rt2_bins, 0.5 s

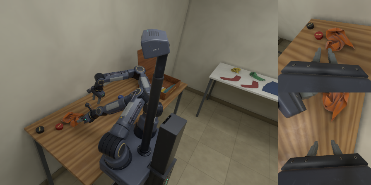R 524 -111 173, 21 1 -98, 98 1 21, 45. L 509 69 95, 73 34 -60, 31 -94 -16, 23. Base. Camera -321 626 1006, 44 -71 -55, -81 -58 11

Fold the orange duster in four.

0 128 128 128 128 128 128 151 153 132 92 130 128 127 202 128 128 128
